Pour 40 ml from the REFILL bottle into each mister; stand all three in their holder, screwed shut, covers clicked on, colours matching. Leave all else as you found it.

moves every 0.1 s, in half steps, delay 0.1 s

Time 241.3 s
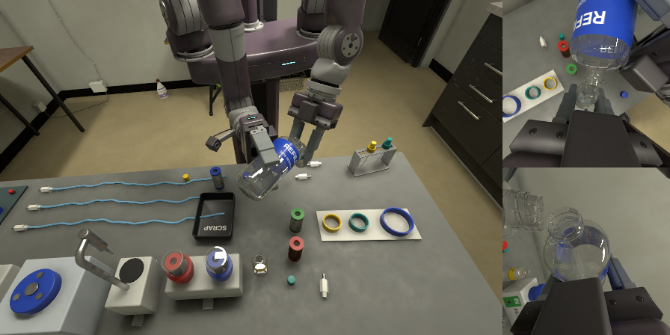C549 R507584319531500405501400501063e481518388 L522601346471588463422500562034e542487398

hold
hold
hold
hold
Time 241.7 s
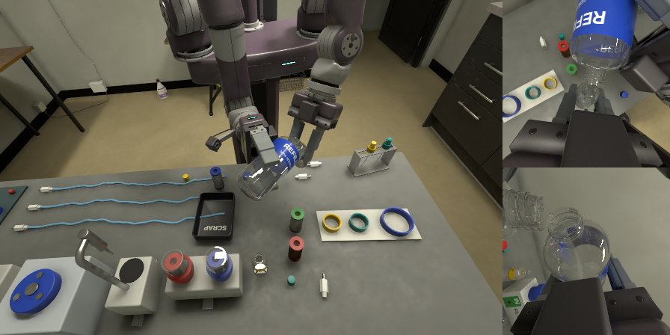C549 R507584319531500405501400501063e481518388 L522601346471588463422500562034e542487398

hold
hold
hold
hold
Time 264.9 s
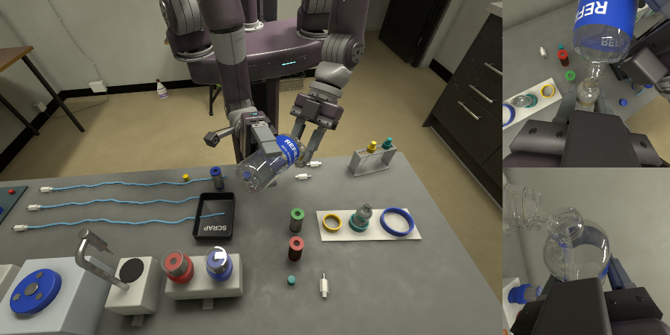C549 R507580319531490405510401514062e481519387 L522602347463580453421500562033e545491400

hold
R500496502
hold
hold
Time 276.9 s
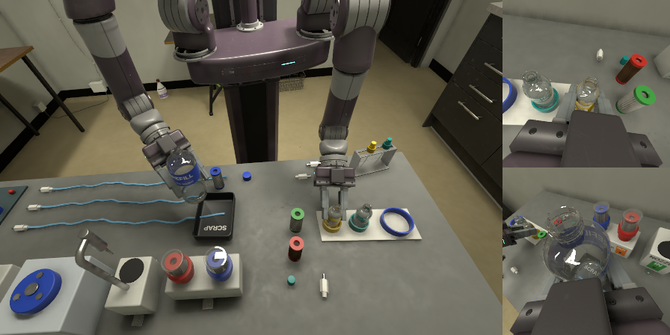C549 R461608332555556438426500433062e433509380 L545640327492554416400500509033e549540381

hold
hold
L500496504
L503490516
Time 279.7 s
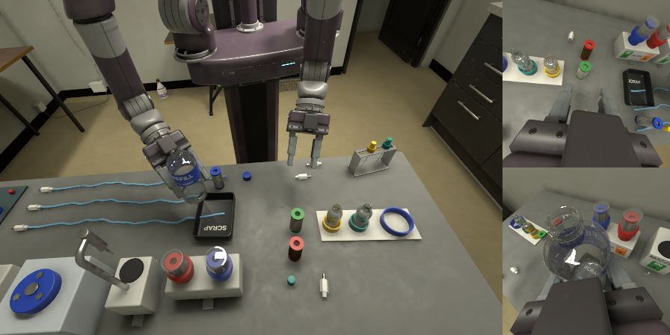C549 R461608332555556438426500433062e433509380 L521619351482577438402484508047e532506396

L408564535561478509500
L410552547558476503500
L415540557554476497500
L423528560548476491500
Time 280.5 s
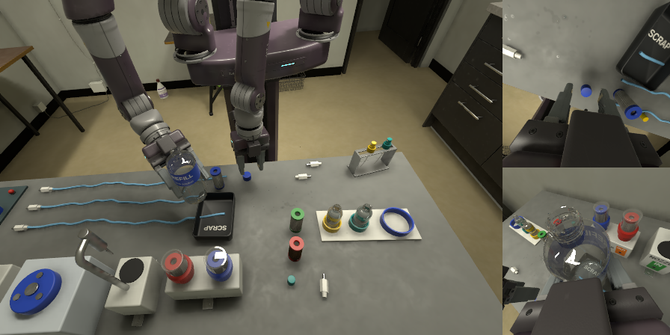C549 R461608332555556438426500433062e433509380 L490635369499600496406497467047e507514396

L493500512
hold
L502498502
hold
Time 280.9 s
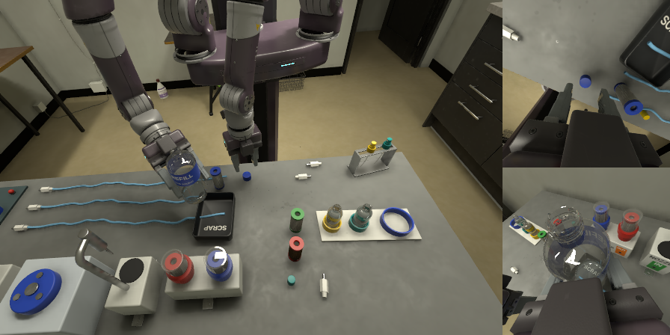C549 R461608332555556438426500433062e433509380 L488635371500600500407500464047e506514396

hold
hold
hold
L502498502
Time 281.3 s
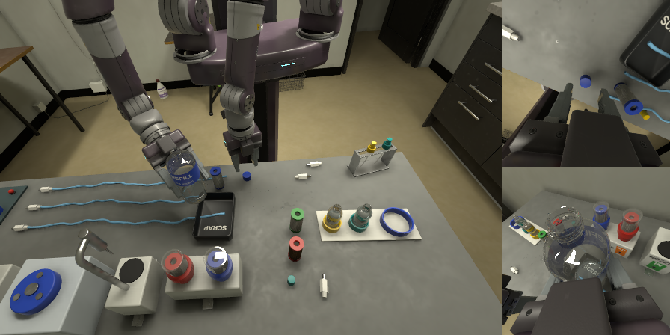C549 R461608332555556438426500433062e433509380 L489635371500600500407500464047e507514396

hold
hold
L502506504500500500497
L502518506
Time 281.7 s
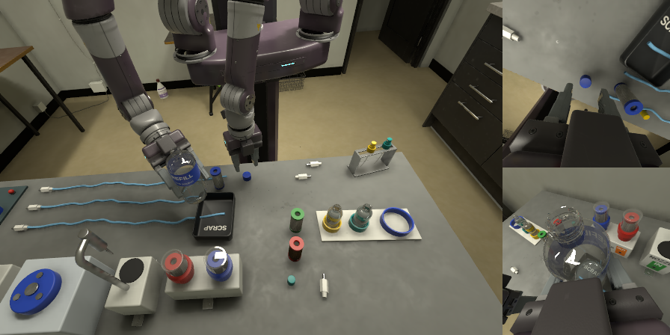C549 R461608332555556438426500433062e433509380 L489635371500600500407500464047e507515396

L500536508
L498552508498500500496
L498556506
L500550506
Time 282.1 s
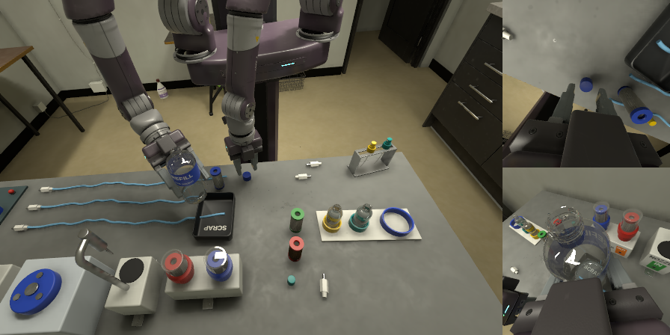C549 R461608332555556438426500433062e433509380 L488644372500600500407500464040e504523394

L502534504
L502520504
L502508502
hold
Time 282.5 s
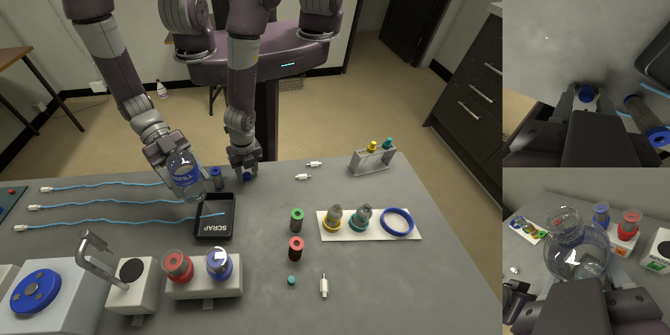C549 R461608332555556438426500433062e433509380 L488650373500600500407500464040e503527393

hold
L500498502500500500460
hold
L502498502
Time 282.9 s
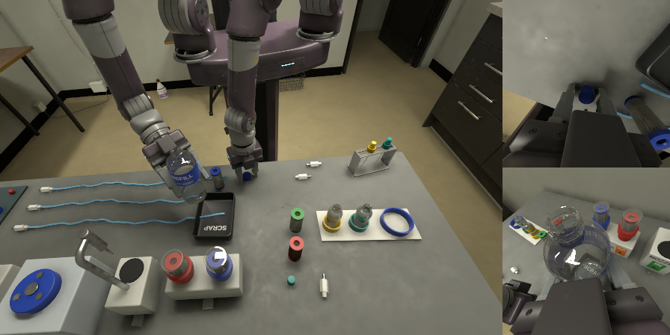C549 R461608332555556438426500433062e433509380 L488651373500600500407500464028e503528393

hold
hold
hold
L500490502
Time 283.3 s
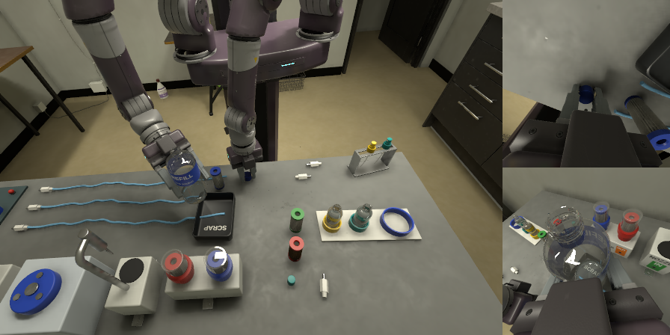C549 R461608332555556438426500433062e433509380 L488651373500600500407500464026e503528393

L504478502500498500500
L520464497500486500500
L544454490500470500500
L573448480500448500500
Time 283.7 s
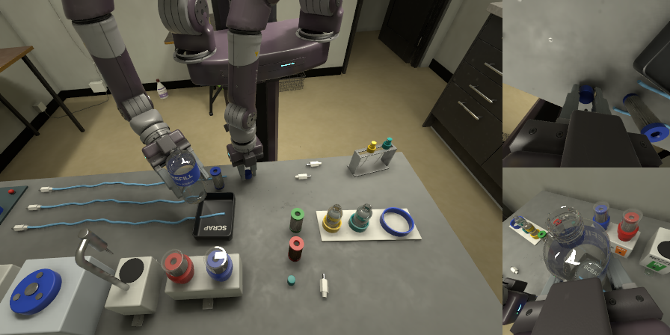C549 R461608332556556438426500433062e433509380 L491646372500600500409500458026e507521393

R506498502 L599448473500430500500
R520498503 L615448470502420500500
R540498502 L620450467502416500500
R572496502500502502500 L622450467500414498500
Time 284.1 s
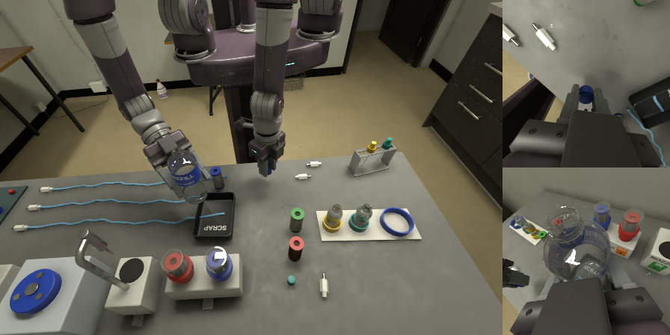C549 R463609332556556439426500433062e434509379 L508636367499600500434499425026e519513390

R602496501 L624450467500412498500
R622498501500502500500 L624450467502412498500
R630498499500504500500 L624450467502412498500
R630500501 L620450467500414498500
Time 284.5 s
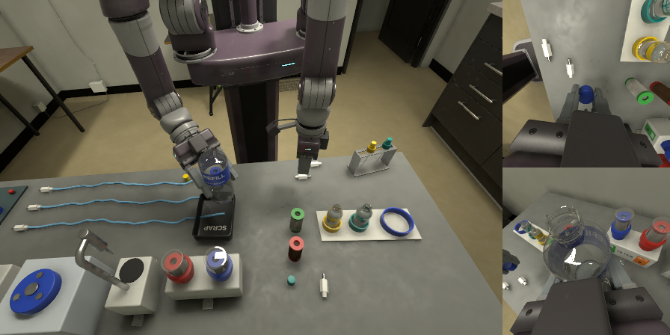C549 R482608331554556438425500434062e451508378 L533626360499600500491500400026e538505389

R630498501498502500500 L620450467500414498500
R630498499498502500500 L620450465500414498500
R632498499 L620450465500414498500
R632498499500502500500 L620450467500414498500
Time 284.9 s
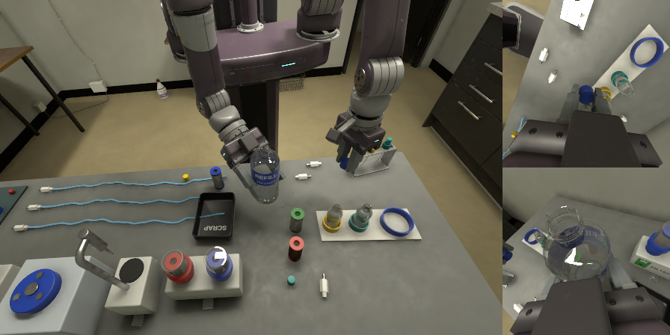C549 R513609331553556436423500436062e479510382 L561615352499600500557500418026e557499391

R632498499500502500500 L620450465500414500500
R632498499500502500500 L622448465500412500500
R632496499500502500500 L618450468502414500500
R632496497498502500500 L612452468502416498500
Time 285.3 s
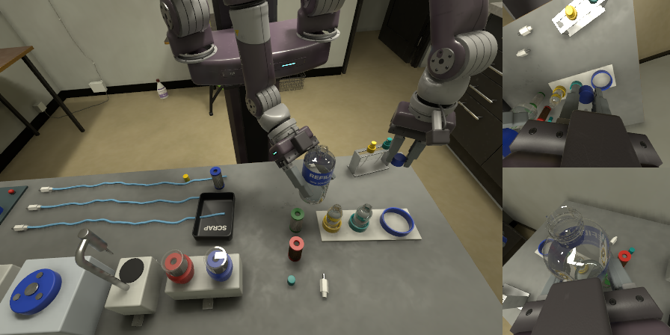C549 R538609330552556435422500437062e492512386 L583606345499600499591501460026e567499393

R632498497498502500500 L604454468500424498500
R630498499500504500500 L581464478500442498500
R626500499 L551476487500462498500
R614514500500502498500 L524488493500480498500
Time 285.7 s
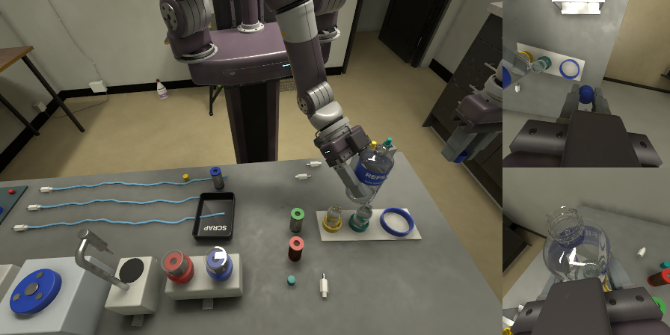C549 R566609330550556434420499439062e507519391 L604597339499600500599501511026e577503392

R594534499 L506494498
R558564499500502498500
R526584499
R506576502498502500500
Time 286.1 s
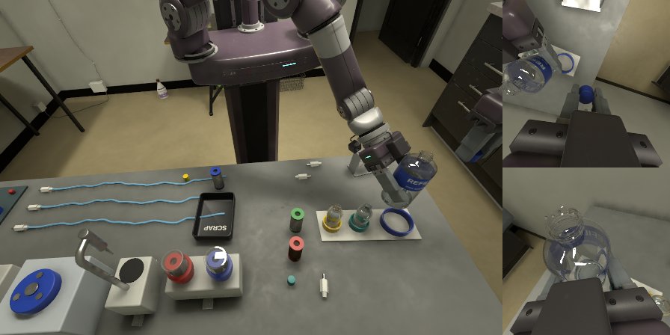C549 R586619330549556433419500441062e519537392 L607596338500600500598500520026e578504392

R498554500
R496526500
hold
hold
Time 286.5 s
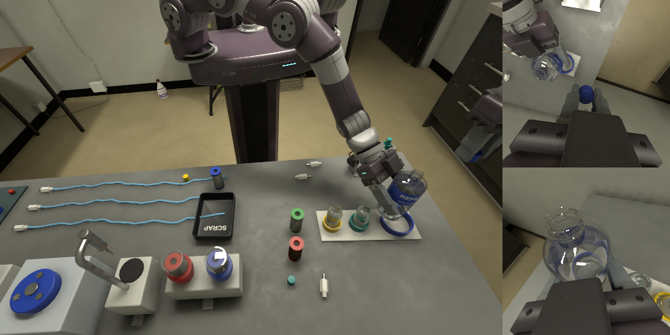C549 R587629330548556432419499442062e520545392 L607596338500600500598500520026e578504392

hold
hold
hold
R496496500 L494496500
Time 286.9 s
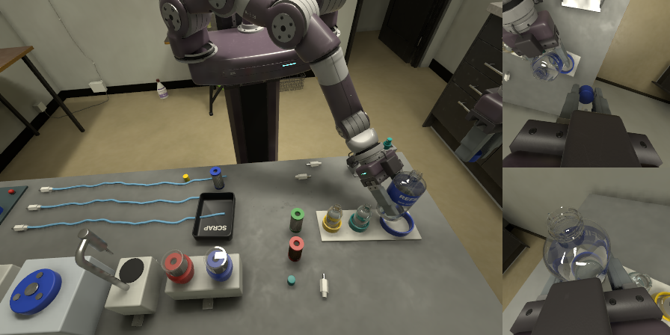C549 R587629330548556433419499442062e519545392 L607596338500600500598500520026e578504392

hold
hold
R496498500
hold
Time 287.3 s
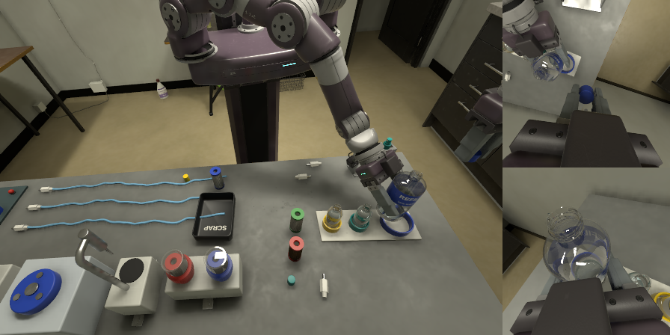C549 R587629329548556433419499442062e519545392 L607596338500600500598500520026e578504392

hold
R502498498
R510500491
R519502483502500498500
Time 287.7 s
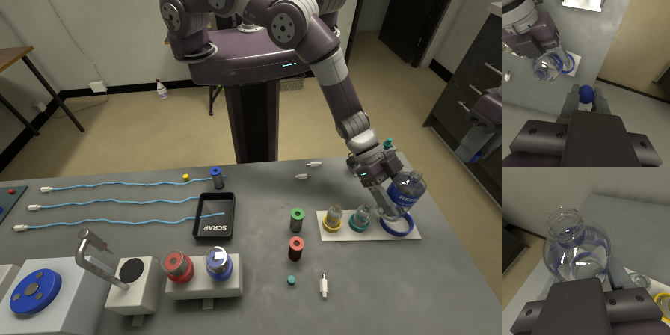C549 R587629329548556433419499442062e519545392 L607596338500600500598500520026e578504392

R525504479
R521502483
R513500489
R506498496
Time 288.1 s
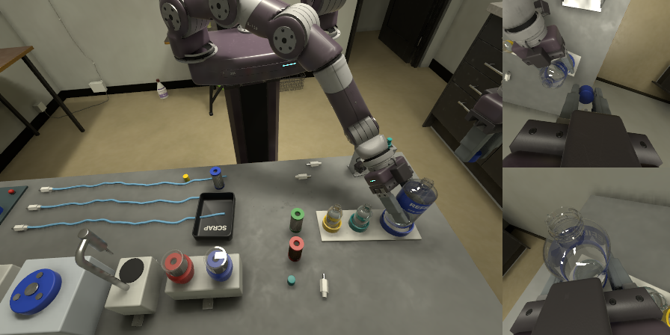C549 R592630325548556433419500442062e520551390 L607596338500600500598500520026e578504392

hold
hold
hold
hold
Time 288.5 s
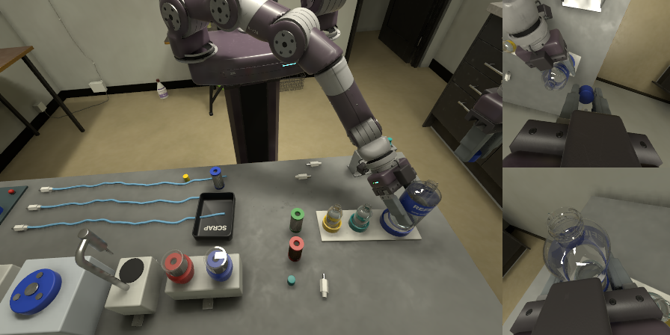C549 R593630324549556433419501442062e520552390 L607596338500600500598500520026e578504392

R498500502
R498502502498500500500
R496506502
R496506502
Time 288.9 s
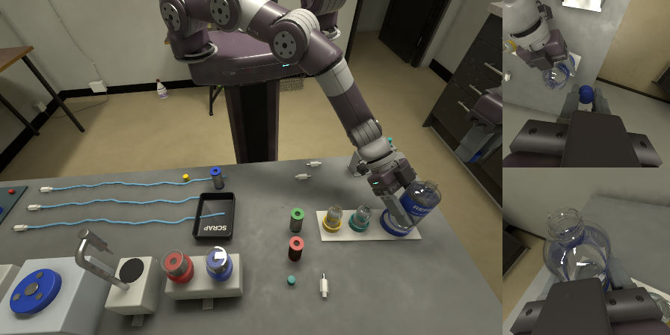C549 R593631324549556433419500442062e520552390 L607596338500600500598500520026e578504392

R496508502
R498508502
R498514502
R498496500
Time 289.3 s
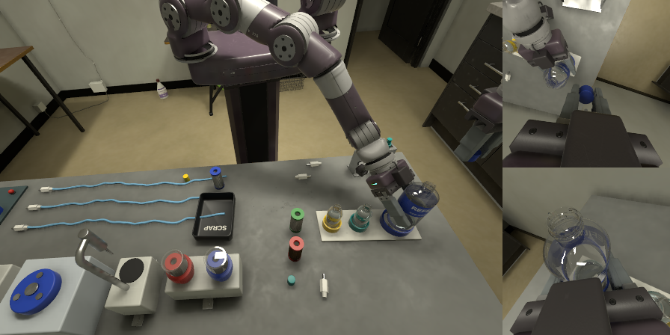C549 R593633325549556433419500442062e520555390 L607596338500600500598500520026e578504392

hold
hold
hold
hold
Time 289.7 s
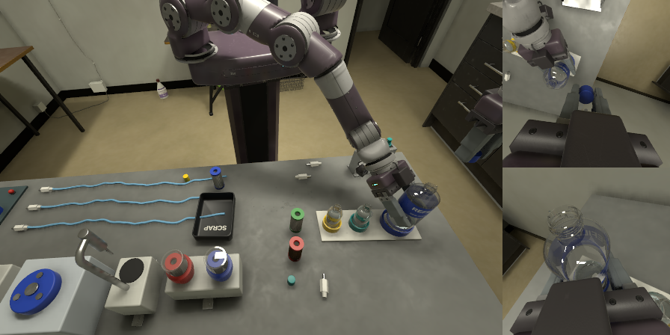C549 R593632324548556433419500442062e520554390 L607596338500600500598500520026e578504392

hold
hold
R496496502
R494496506
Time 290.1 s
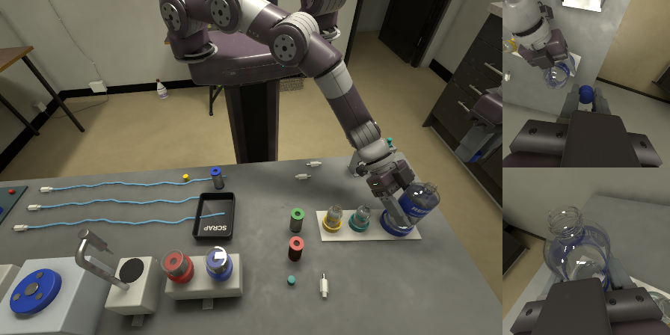C549 R593632324549556433419500442062e520554390 L607596338500600500598500520026e578504392

R494500506
R494504504
R496508500
R496510500
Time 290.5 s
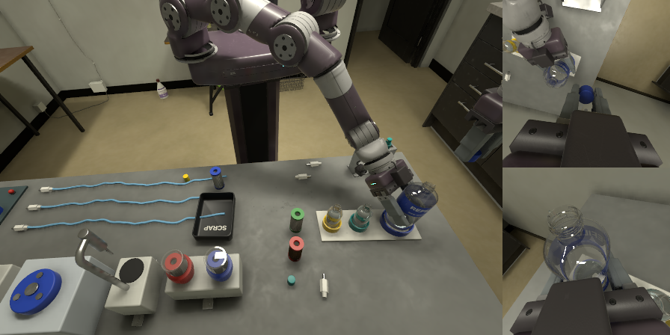C549 R592633325549556433419500441062e520554390 L607596338500600500598500520026e578504392

R496510502
R498508502
R498508502
R496508502
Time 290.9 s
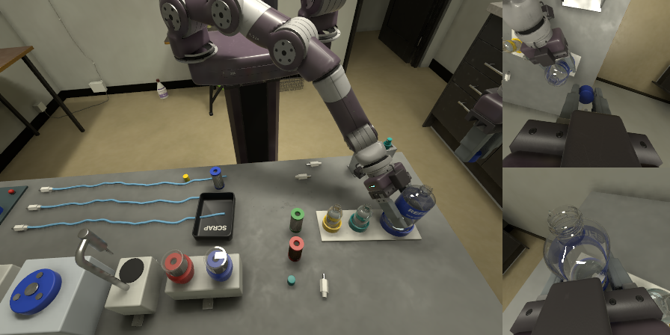C549 R592635325548556433419500442062e520556390 L607596338500600500598500520026e578504392

R496508502
R498498502
hold
hold
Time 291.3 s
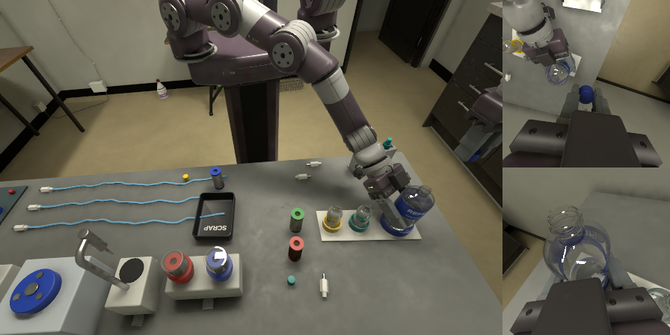C549 R592636325549555432419500442062e520557390 L607596338500600500598500520026e578504392

hold
hold
hold
R496498502 L488500497500502500500
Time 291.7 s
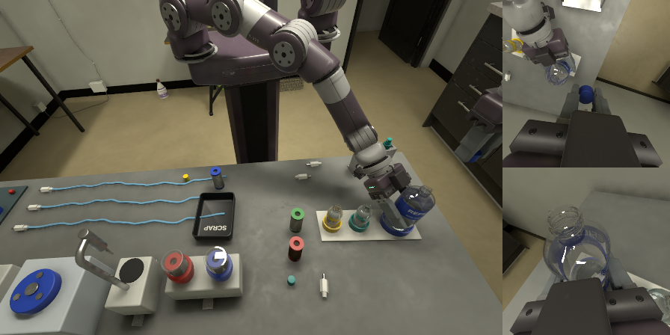C549 R592636325549555432419500442062e520557390 L607596338500600500598500520026e578504392

L475506491500506500500
L455512482500512500500
L439518475500516500500
L428520470500516500500
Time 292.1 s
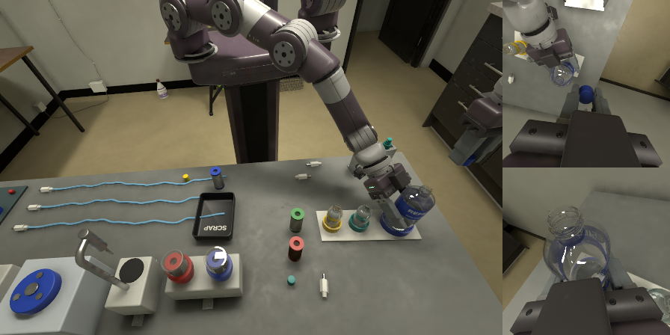C549 R592636325549555432419500442062e520557390 L601598335500600500599500514026e574505389

L430520470500516500500
L447516477498514500500
L465510488498508500500
L482504497
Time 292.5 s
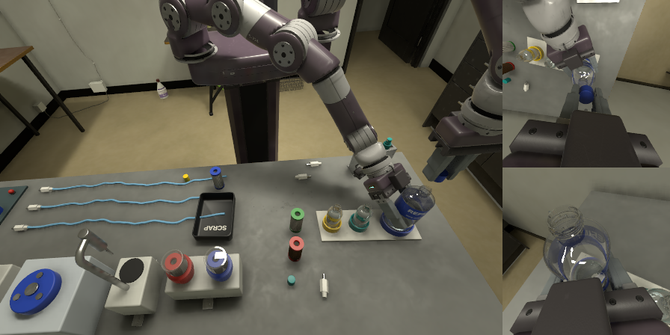C549 R592636325549555433419500441062e520557391 L589602330500600500600500504026e569508386

hold
hold
L500502502
L502508500500502500500
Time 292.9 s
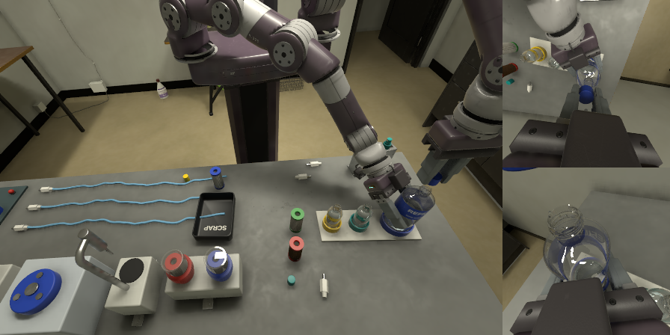C549 R592636325549555432419500442062e520557391 L587602329500600500600500503026e568508385

L504516500
L504522502500500500500
L502520502
L500514502
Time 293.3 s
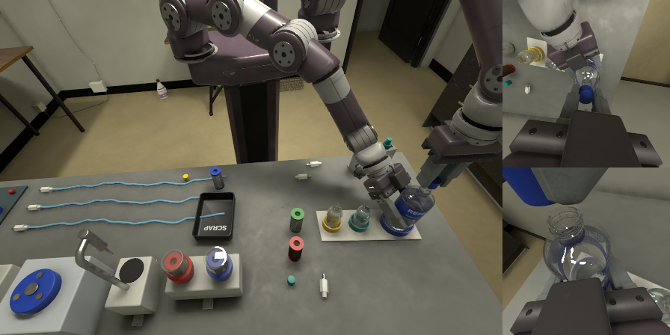C549 R592636325549556433419500442062e520557391 L589606329500600500600500503026e569510384

L498504502
hold
hold
hold
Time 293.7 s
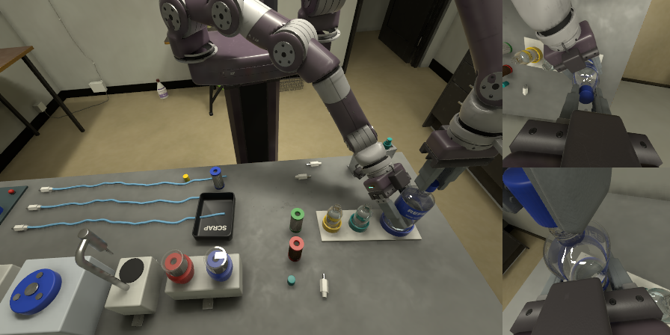C549 R592636325549556433419500442062e520557391 L589608329500600500600500503026e569512384

L498500502
L498502502
L496504502
L496506500
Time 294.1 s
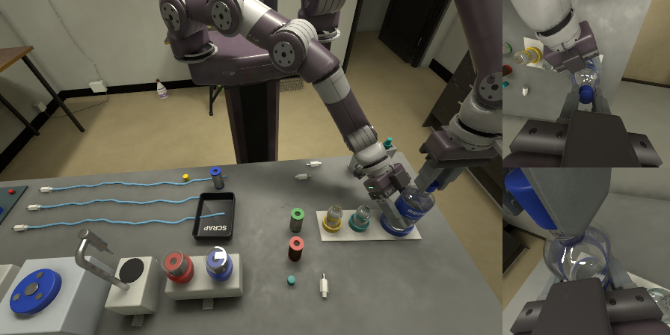C549 R592636325549556433419500442062e520557391 L589609329500600500600500503026e570512384

L498506502
L498506502
L498506502
hold
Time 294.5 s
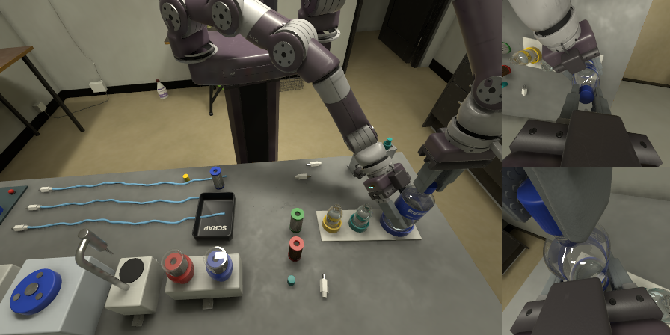C549 R592636325549556433419500442062e520557390 L589610329500600500600500503026e570512383

hold
hold
hold
hold
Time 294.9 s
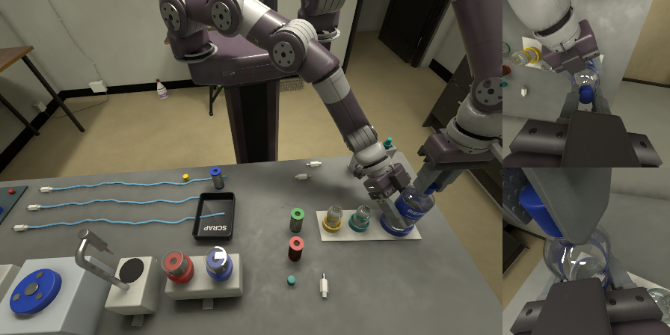C549 R592636325549556433419500441062e520557390 L589610329500600500600500503026e570513383

hold
hold
hold
hold
